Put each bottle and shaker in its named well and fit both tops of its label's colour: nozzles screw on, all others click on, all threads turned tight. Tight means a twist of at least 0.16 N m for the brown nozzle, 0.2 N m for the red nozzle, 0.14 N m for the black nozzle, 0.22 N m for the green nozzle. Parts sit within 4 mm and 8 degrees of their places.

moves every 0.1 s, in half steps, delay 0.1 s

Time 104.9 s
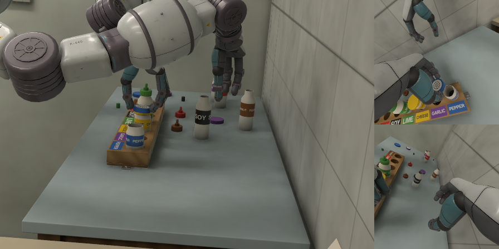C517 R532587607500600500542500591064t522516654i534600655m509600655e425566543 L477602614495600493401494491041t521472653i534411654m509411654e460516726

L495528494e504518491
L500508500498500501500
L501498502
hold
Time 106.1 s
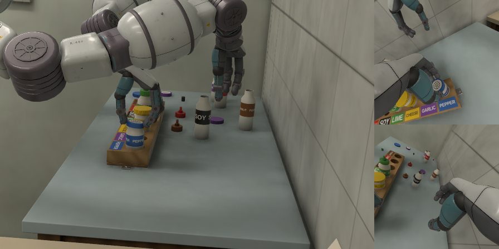C517 R532587607500600500542500591064t522516654i534600655m509600655e425566543 L475611610494600492401493492041t522472653i534411654m509411654e462521723

L496506497511500487500t500498500i500501500m500501500
L498506496510500488500t500501500i500499500m500499500
hold
Lt500501500i500499500m500499500
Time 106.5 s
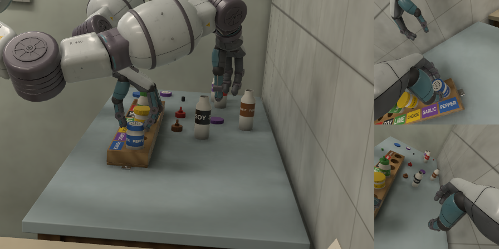C517 R532587607500600500542500591064t522516654i534600655m509600655e425566543 L475612610502600499400502493043t521474653i534410654m509410654e462520716

Lt500501500i500499500m500499500
Lt500503500i500497500m500497500
hold
L500496500t500501500i500499500m500499500e499490498
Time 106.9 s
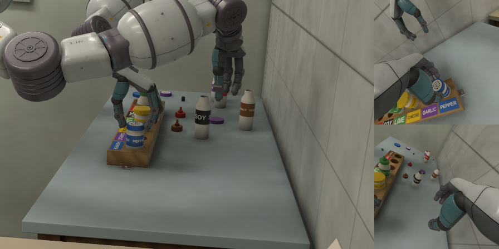C517 R532587607500600500542500591064t522516654i534600655m509600655e425566543 L475612610502600500400502493047t521476653i534408654m509408654e463520716

L498478501t500504500i500496500m500496500e497482499
L498454501t500507500i500493500m500493500e496472509
L500428509m500494500e491458523
L499412521e486444534
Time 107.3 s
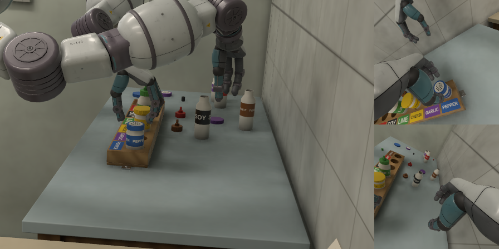C517 R532587607500600500542500591064t522516654i534600655m509600655e425566543 L475606610502600500400502493058t521481653i534403654m509402654e462517716

L498412544e480444553
L498424566
L499448589
L498470605e464484609
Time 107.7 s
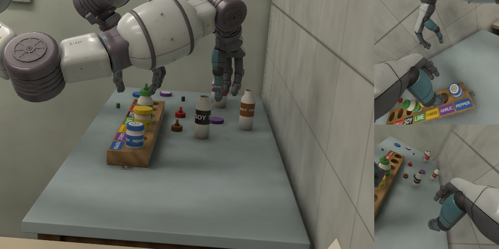C517 R532587607500600500542500591064t522516654i534600655m509600655e425566543 L474588621503600499400503493062t521483653i534401654m509401654e458506728

L497492612e460498613
L497504610e455508613
L497516610e451518609
L498520609e445522610
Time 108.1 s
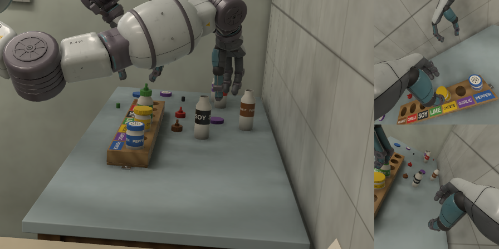C517 R532587607500600500542500591064t522516654i534600655m509600655e425566543 L473586641503600499400503493062t521483653i534401654m509401654e449505752

L498520609e437526608
L497524610502498499500e432530608
L497524610e424536605
L497518607e414532603
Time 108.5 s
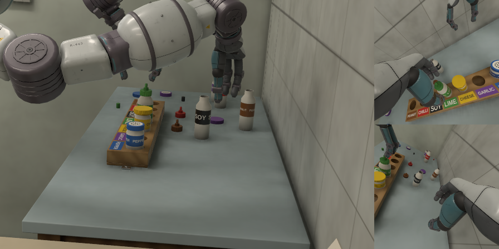C517 R532587607500600500542500591064t522516654i534600655m509600655e425567543 L472591668503600500400503492062t521483653i534401654m509401654e435511775

L494528609501500502500e406544601
L498522609e396542595
L497524610e391544589
L497522610e384548581
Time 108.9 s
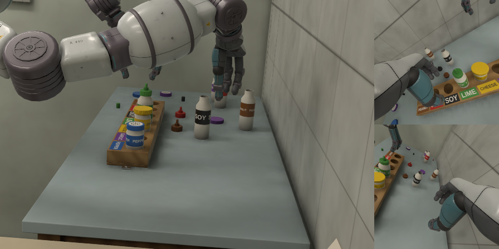C517 R532587607500600500542500591064t522516654i534600655m509600655e425566543 L470597691503600500400503492062t521483653i534401654m509401654e414519797

L497522610e380550572
L498522609
L498522609
L497522610
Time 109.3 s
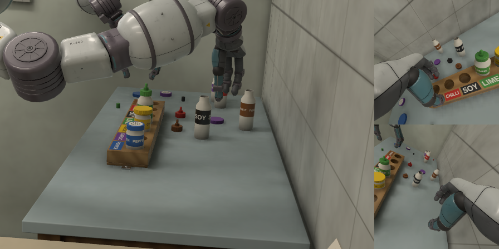C517 R532587607500600500542500591064t522516654i534600655m509600655e425566543 L469601714503600500400503492062t521483653i534401654m509401654e388530812

L496522608
L497522607
L498522609e393540515
L497524610e397536511
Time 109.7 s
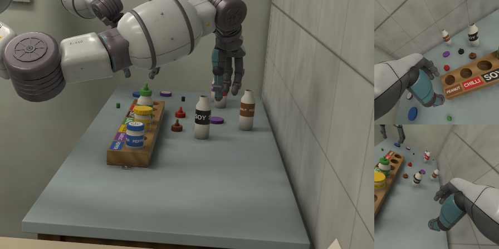C517 R532587607500600500542500591064t522516654i534600655m509600655e425566543 L468606735502600500400502492062t521483653i534401654m509401654e363539818

L496522608e407534503
L497524610502498499500e417528501
L500520608e428516499
L496526608e437512497
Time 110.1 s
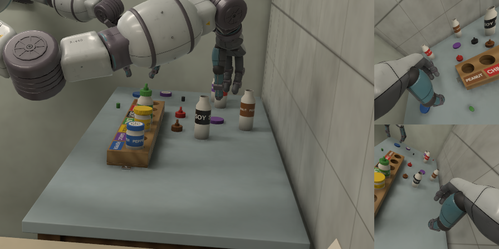C517 R532586607500600500542500591064t522516654i534600655m509600655e425565543 L467611761503600501400503492062t521483653i534401654m509401654e342547819

L497528607e444512496
L497538603e457508495
L497554590e470502498
L499562571e486500498
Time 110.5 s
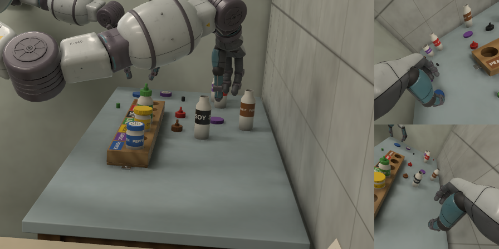C517 R532587607500600500542500591064t522516654i534600655m509600655e425566543 L465618783502600500400502492062t521483653i534401654m509401654e331549818

L500558543e496500500
L499548521e504502500
L498528505e500504500
hold
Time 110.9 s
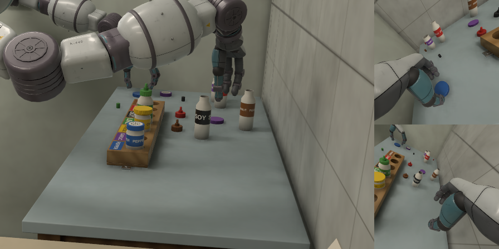C517 R532587607500600500542500591064t522516654i534600655m509600655e425566543 L465630792502600501400502492062t521483653i534401654m509401654e329549818

hold
hold
L503514501
L503526501
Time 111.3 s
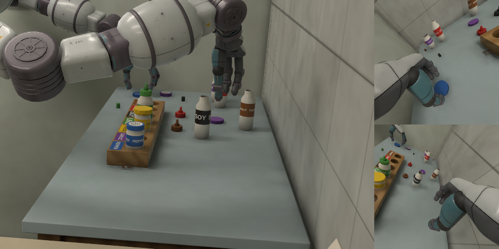C517 R532587607500600500542500591064t522516654i534600655m509600655e425566543 L465630791503600501400503491062t521483653i534401654m509401654e329549818

L502528499
L499522498
L500512500
hold
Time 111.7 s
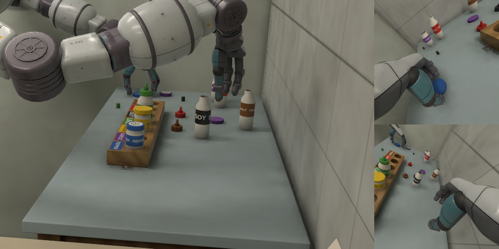C517 R532587607500600500542500591064t522516654i534600655m509600655e425566543 L465636791503600501400503492062t521483653i534401654m509401654e331549818

L500500500
Lt500497500i499502500m500501500
Lt500494500i499505500m500505500
Lt500490500i500508500m500508500
Lt500495500i500510500m500510500
Li500501500m500501500
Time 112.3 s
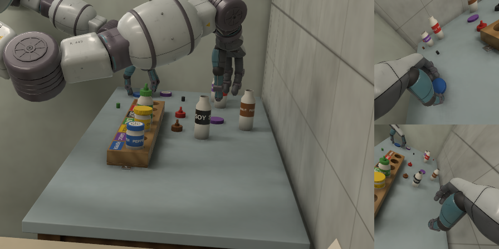C517 R532587607500600500542500591064t522516654i534600655m509600655e425566543 L465636791503600501400503492056t521480653i533404654m509403654e331549818

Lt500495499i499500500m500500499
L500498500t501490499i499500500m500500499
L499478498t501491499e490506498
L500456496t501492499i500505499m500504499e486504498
